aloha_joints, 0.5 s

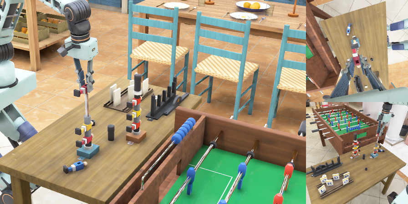R joints 16 27 -7 73 11 83 -109, 540 -152 289, 0 14 -99, -100 8 1, 20. Torso joints 255. Base. Camera 1251 -1414 931, -30 85 -44, 93 36 4
[0.283, 0.472, -0.116, 1.281, 0.185, 1.443, -1.908, 0.14, 0.255, 0.000, 0.000, 0.000]

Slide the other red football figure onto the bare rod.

[0.285, 0.482, -0.113, 1.342, 0.188, 1.373, -1.912, 0.00, 0.255, 0.000, 0.000, 0.000]
